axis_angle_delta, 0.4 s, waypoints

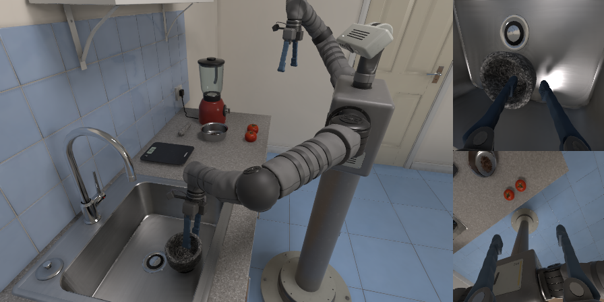R 327 -214 1298, 0 0 -100, -22 -98 0, 124. L 464 487 811, -2 32 -95, 5 -94 -32, 52. Camera 105 993 1563, 34 -78 -52, -91 -41 1

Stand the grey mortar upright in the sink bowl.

right position: 0.0 0.0 0.0
left position: -1.6 -0.3 14.3; rotation: -0.99 -0.11 -0.02 5.3
